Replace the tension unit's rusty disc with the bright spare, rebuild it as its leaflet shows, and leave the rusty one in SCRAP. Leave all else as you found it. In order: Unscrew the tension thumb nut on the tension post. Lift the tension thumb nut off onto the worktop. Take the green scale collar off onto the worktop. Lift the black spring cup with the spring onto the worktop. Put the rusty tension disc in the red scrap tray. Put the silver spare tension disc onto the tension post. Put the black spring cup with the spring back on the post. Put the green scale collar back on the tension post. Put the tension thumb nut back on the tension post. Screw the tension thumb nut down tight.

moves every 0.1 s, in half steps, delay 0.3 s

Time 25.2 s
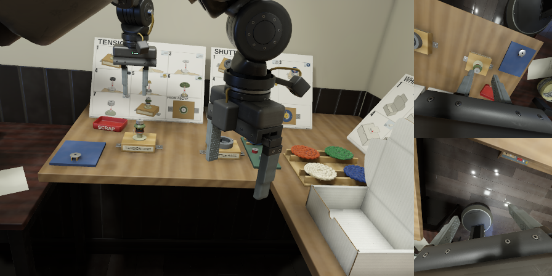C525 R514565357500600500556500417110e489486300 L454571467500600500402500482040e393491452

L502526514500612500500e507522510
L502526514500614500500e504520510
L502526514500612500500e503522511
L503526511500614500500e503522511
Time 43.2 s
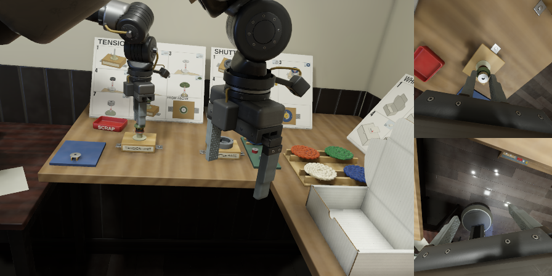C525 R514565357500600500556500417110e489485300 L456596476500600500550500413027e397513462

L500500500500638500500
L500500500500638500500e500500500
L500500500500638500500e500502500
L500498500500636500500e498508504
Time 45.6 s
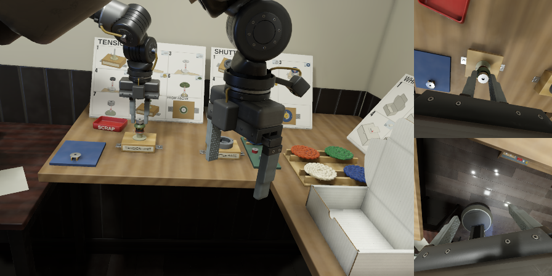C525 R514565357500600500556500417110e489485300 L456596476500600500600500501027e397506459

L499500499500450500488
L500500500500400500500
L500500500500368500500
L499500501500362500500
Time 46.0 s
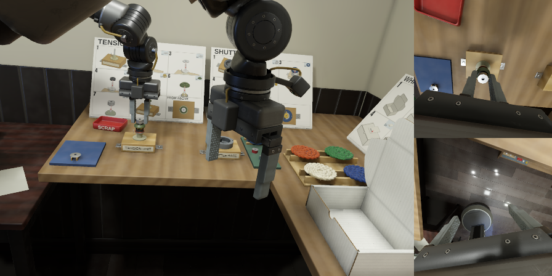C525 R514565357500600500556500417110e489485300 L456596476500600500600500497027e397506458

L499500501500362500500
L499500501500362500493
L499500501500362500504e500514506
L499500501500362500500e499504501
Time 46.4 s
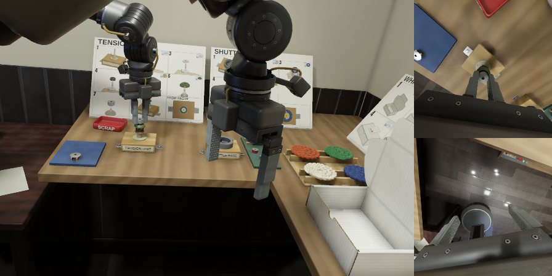C525 R514565357500600500556500417110e489486300 L456596476500600500576500565020e397510461

L497500500500364500500e497496500
L497500500500364500500e503500500
L497500500500364500500e501502501
L499500499500362500500e500498500
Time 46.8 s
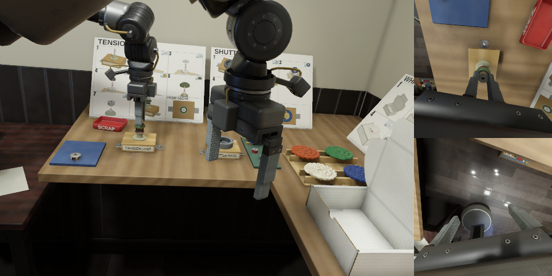C525 R514565357500600500556500417110e489486300 L456596476500600500496500600020e397513462

L499500499500362500500e501498499
L499500499500362500500e501498499
L499500499500364500500e501500499
L499500499500362500500e501498499
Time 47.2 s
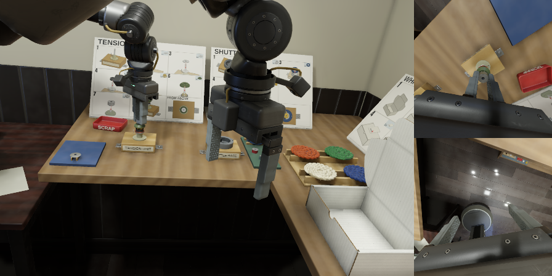C525 R514565357500600500556500417110e489485300 L456596476500600500420500560020e397514462

L499500499500364500500e500500500
L499500499500362500500e500500500
L500500500500364500500e501500499
L500500500500362500500e501498499
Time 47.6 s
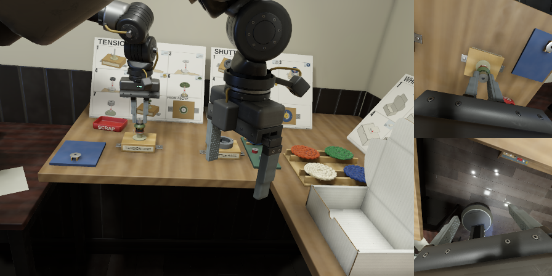C525 R514565357500600500556500417110e489486300 L456596476500600500401500485020e397513462

L500500500500362500500e501502501
L500500500500360500500e500500500
L500500500500362500500e500500500
L500500500500378500510e501498499
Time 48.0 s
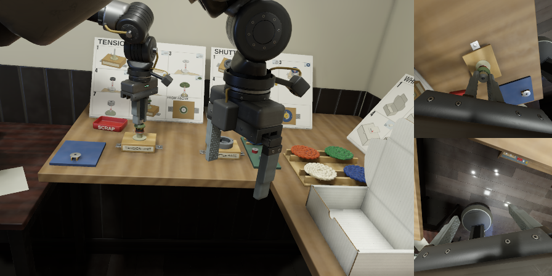C525 R514565357500600500556500417110e489486300 L456596476500600500450500414020e397513462

L501500501500462500507
L501500501500558500500
L500502500500622500500
L500500500500638500500
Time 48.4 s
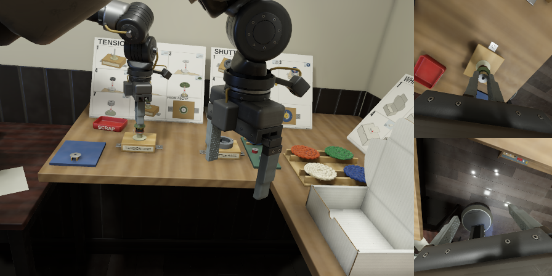C525 R514565357500600500556500417110e489485300 L456596476500600500545500411020e397513462

L499498499500638500500e499488496
L500498500500636500500
L500500500500636500500e496500501
L500500500500636500500e499502501
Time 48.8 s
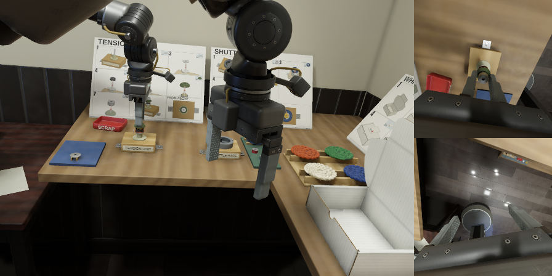C525 R514565357500600500556500417110e489485300 L456596476500600500492500400027e397510461

L500500500500636500500e496506504
L500500500500638500500
L500500500500638500500e500500500
L500498500500636500500e500502500
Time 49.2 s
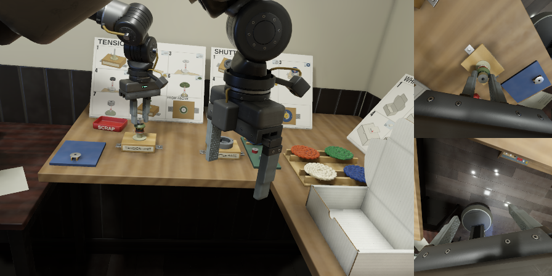C525 R514565357500600500556500417110e489486300 L456596476500600500424500435027e397510461

L500500500500638500500e498508504
L500502500500638500500
L500500500500638500500e500498500
L499498499500638500500e499500501
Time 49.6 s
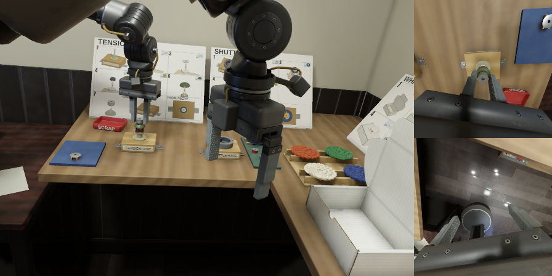C525 R514565357500600500556500417110e489485300 L456596476500600500404500529027e397510461

L499498499500638500500e498506504
L500500500500638500500
L500502500500638500500e500500500
L500500500500636500500e503502500
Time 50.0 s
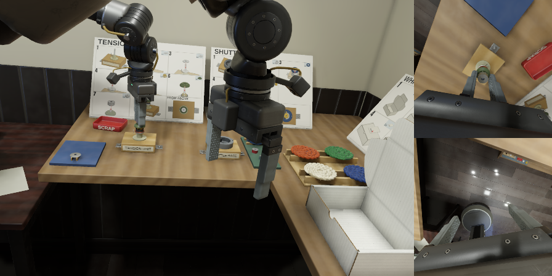C525 R514565357500600500556500417110e489485300 L456596476500600500464500593027e397510461

L500500500500638500500e500506503
L500500500500636500500
L500500500500636500500
L499498499500628500500
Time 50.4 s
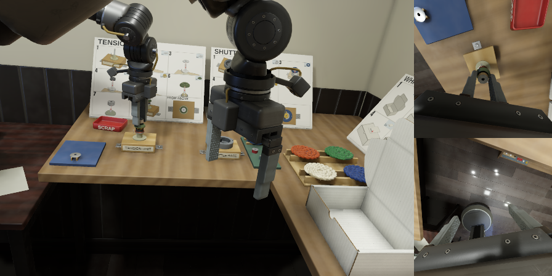C525 R514565357500600500556500417110e489486300 L456596476500600500551500586027e397510461

L499498499500588500500
L499500499499540501500
hold
hold
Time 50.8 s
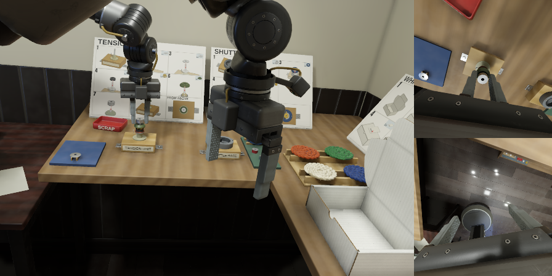C525 R514565357500600500556500417110e489486300 L456596476500600500599500515027e397507459

hold
hold
hold
hold
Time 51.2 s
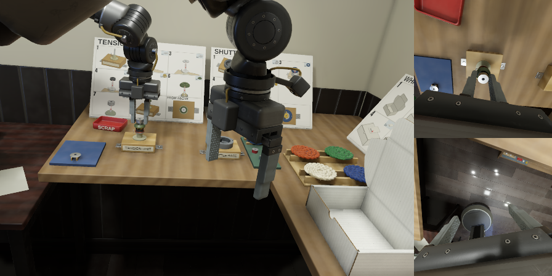C525 R514565357500600500556500417110e489486300 L456596476500600500600500497027e398506458

hold
L500500500501500499488
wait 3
L499500499500474500500
L499500499500430500492
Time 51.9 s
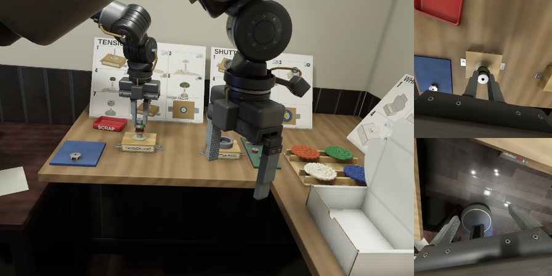C525 R514565357500600500556500417110e489486300 L456596476500600500600500498021e397506459

L499500499500390500500
L499500499500374500500
L499500499500370500500
L499500499499368499500
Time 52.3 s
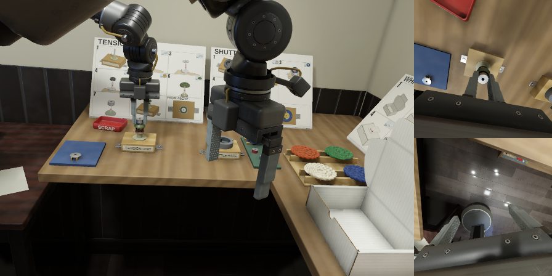C525 R514565357500600500556500417110e489486300 L456596476500600501597500525021e397507459

L499500499499368499500e498518510
L499500499500370500500
L499500499500370500500e501504501
L499500499500370500500e500500500
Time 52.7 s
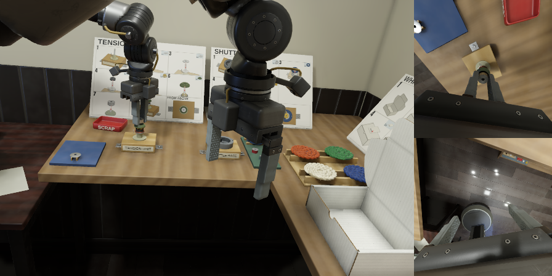C525 R514565357500600500556500417110e489486300 L456596476500600500545500589021e397512462

L499500499500368500500e501496499
L499500499500368500500e500500500
L499500499500368500500e500498500
L499500499500370500500
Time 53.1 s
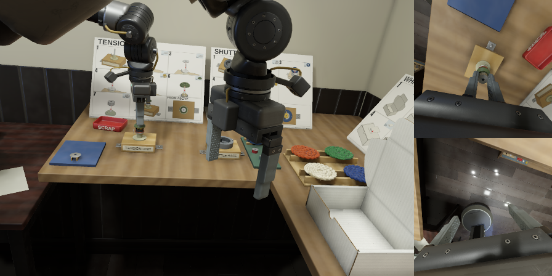C525 R514565357500600500556500417110e489486300 L456596476500600500463500593021e397513462

L499500499500370500500e500500500
L499500499500370500500e499496499
L499500499500370500500e500494497
L499500499500370500500e500500500
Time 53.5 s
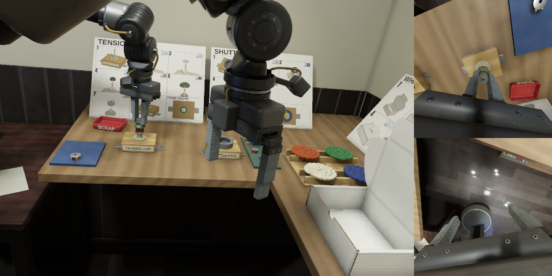C525 R514565357500600500556500417110e489485300 L456596476500600500410500543021e397514462

L499500499500370500500e500502500
L499500499500368500500e499502501
L499500499500370500500e500500500
L499500499500370500500e499500501
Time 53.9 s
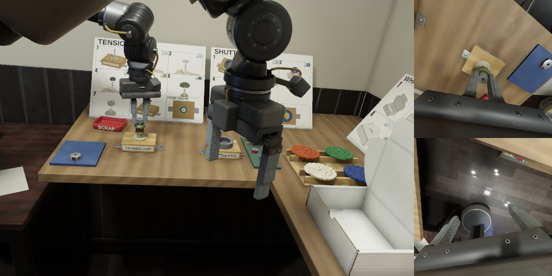C525 R514565357500600500556500417110e489486300 L456596476500600500413500450021e397513462

L499500499500370500500e499502501
L499500499500368500500e497498500
L499500499500370500500e499498499
L499500499500370500500e499502501
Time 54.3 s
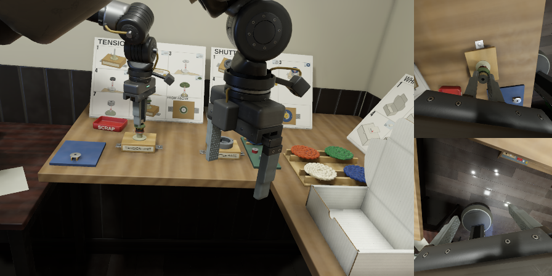C525 R514565357500600500556500417110e489485300 L456596476500600500480500402021e397513462

L499500499500370500500
L499500499500368500500e498514507
L499498499500396500500e499504501
L500496500500440500500
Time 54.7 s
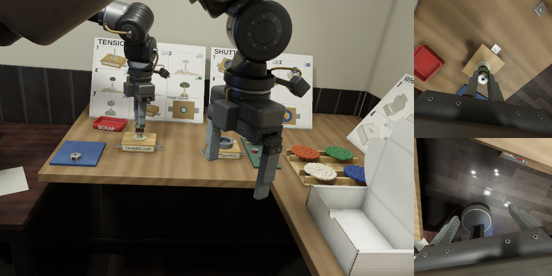C525 R514565357500600500556500417110e489486300 L456596476500600500561500421021e397513462

L500494500
hold
hold
hold
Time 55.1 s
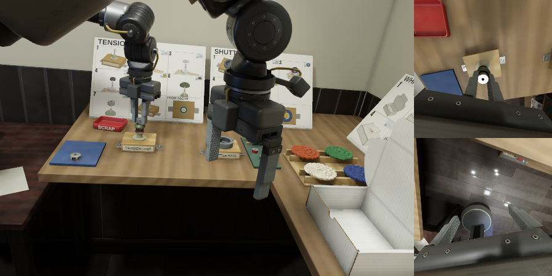C525 R514565357500600500556500417110e489486300 L456596476500600500594500467021e397515463

L500484500500506500500
L500468497500512500500
L506456492500520500500
L515460481500524500500
L535474461500528500500
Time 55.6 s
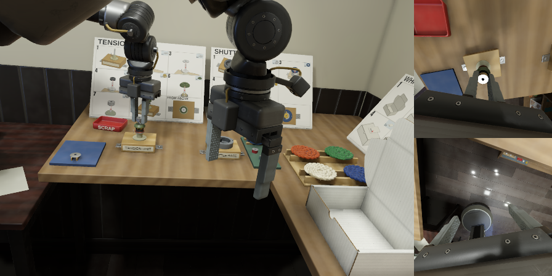C525 R514565357500600500556500417110e489486300 L456595476500600500595500467021e397514462

L554490441500534500500
L566504427500538500500e558496445
L567512425500540500500e558502442
L558526434500540500500e552510448
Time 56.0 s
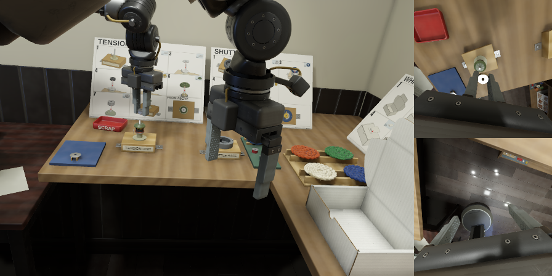C525 R514565357500600500556500417110e489486300 L458588474500600500589500455021e399510459

L547544445500540500500
L535560461500542500500
L525574474499542499500
L515586486500540497500
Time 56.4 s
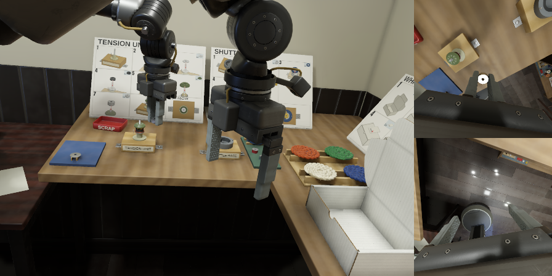C525 R514565357500600500556500417110e489485300 L471589459500600500574500432021e410510448

L504590493501536499500
L501578499501530499500
L500558500500522500500
L500536500
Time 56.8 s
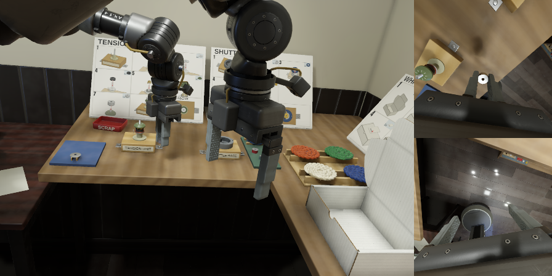C525 R514565357500600500556500417110e489485300 L476603453500600500553500415021e416518445

L499524499500504500513
L500512500
hold
hold
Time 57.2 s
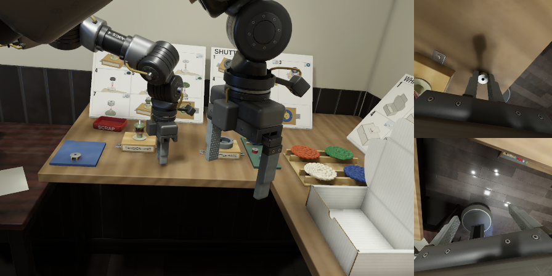C525 R514565357500600500556500417110e489485300 L476614453500600500539500408021e417525446

hold
hold
hold
L500490497500506500500
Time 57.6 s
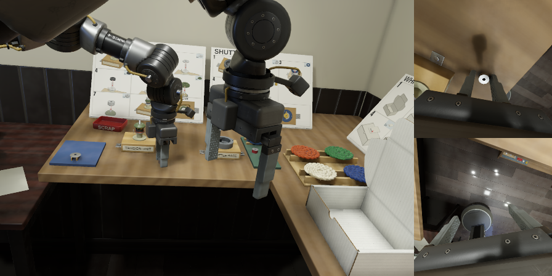C525 R514565357500600500556500417110e489485300 L476616453500600500539500408033e417526446

L500472497500512500500
L501446499500522500500
L499426501500528500500
L496416501500534500500
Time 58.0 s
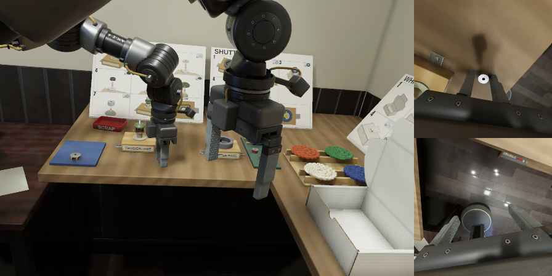C525 R514565357500600500556500417110e489486300 L476615453500600500536500407034e417526446

L493416507500538500500
L487424515500540500500
L478436523500538500512
L468448536499538501500
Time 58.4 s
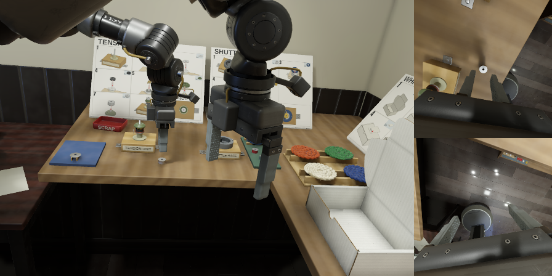C525 R514565357500600500556500417110e489485300 L476602453500600500518500402034e416517445

L459458544499538501500e464474526
L449474557500540500500
L443486562500540500500
L439494569501538501500e449490545
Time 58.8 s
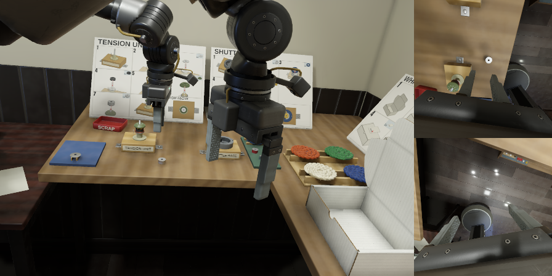C525 R514565357500600500556500417110e489485300 L473591457500600500496500400034e411507445

L442500566500536500500e454498544
L455516551500528500500e464510540
L471534533500518500500e478524532
L485546514e494536525
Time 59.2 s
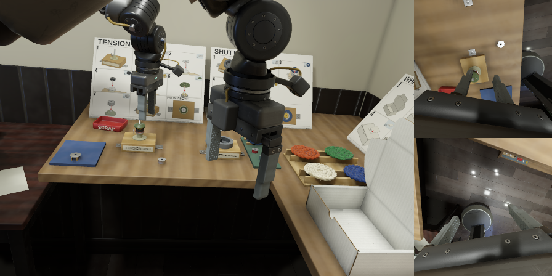C525 R514565357500600500556500417110e489486300 L461587470500600500467500406046e402504453

L496550504
L500542500
L501532499
L500516500
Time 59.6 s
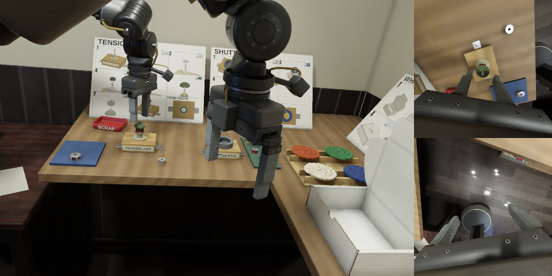C525 R514565357500600500556500417110e489486300 L456594476500600500457500410046e397508460

hold
hold
L500500500500500500481
hold
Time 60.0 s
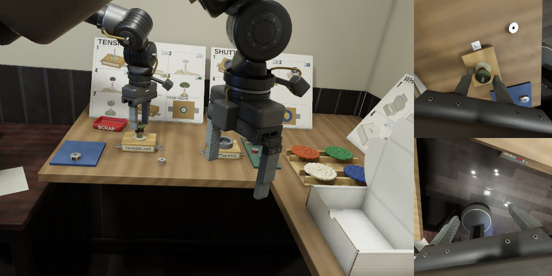C525 R514565357500600500556500417110e489486300 L456599476500600500457500410046e397512462

hold
hold
hold
hold
L499484499500500500492
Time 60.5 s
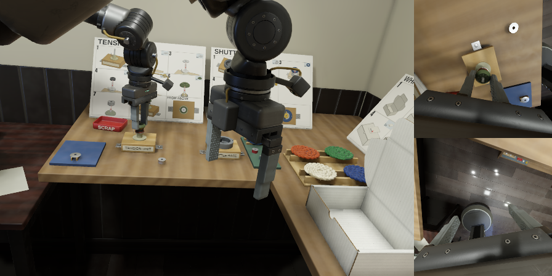C525 R514565357500600500556500417110e489486300 L456599476500600500457500410033e397512462

L499470499
L500454500
L500452497
L502454487
L506462469
L510478441
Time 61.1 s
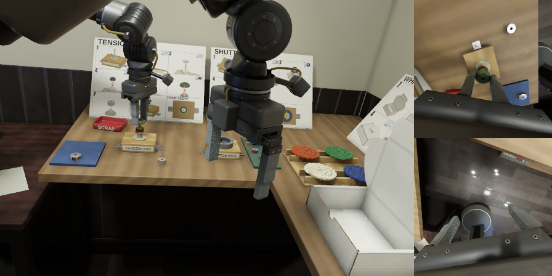C525 R514565357500600500556500417110e489486300 L456595476500600500457500410033e397510461

L515494417
L518518403
L518538406e524514488
L513568424e527532494
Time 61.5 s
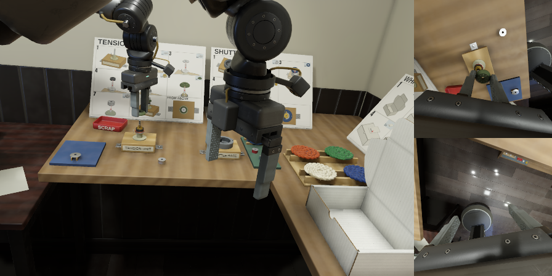C525 R514565357500600500556500417110e489486300 L457588472500600500457500410033e397505459

L510590447
L505600473
L502596490
L500574500
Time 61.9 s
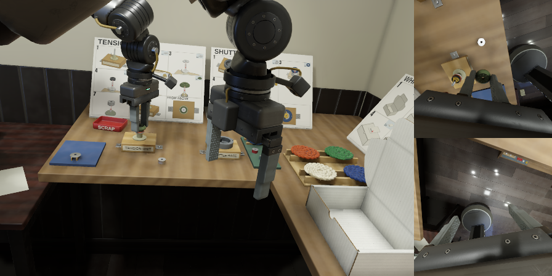C525 R514565357500600500556500417110e489486300 L460593454500600501457500410033e400507457

L497554500
L500532500
L499522499500500500513
L500512500
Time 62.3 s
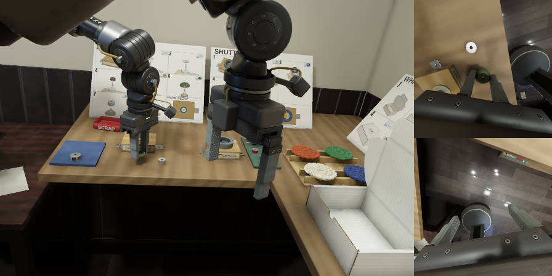C525 R514565357500600500556500417110e489486300 L461611450500600500457500410033e404519458

hold
hold
hold
hold
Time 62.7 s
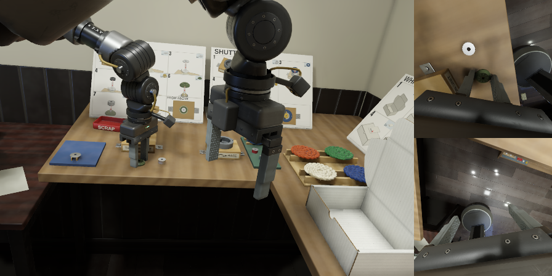C525 R514565357500600500556500417110e489486300 L461616450500600500457500410044e405522459

L500484500
L500462500
L501428501e489446491
L498406504
L497390517
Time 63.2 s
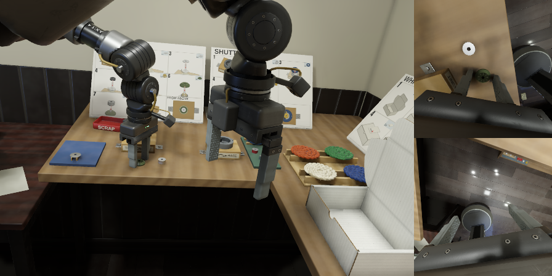C525 R514565357500600500556500417110e489486300 L461615450500600500457500410046e405522459

L492394535500500500490
L488416566
L482446591
L480476604
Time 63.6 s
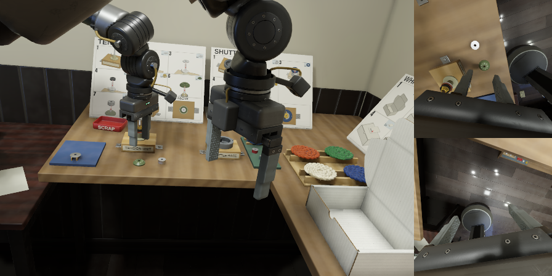C525 R514565357500600500556500417110e489486300 L460597452500600500457500410046e402511457

L480496601
L487526573
L493548539
L498560513e505530511
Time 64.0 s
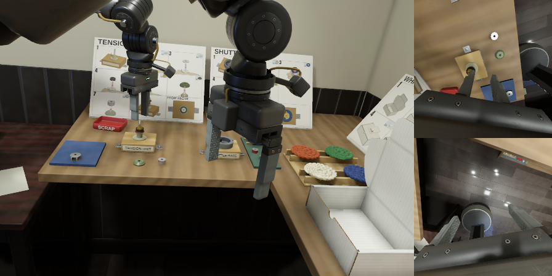C525 R514565357500600500556500417110e489486300 L457587469500600500457500410036e397505458

L500558503
L499548499
L499534499
hold
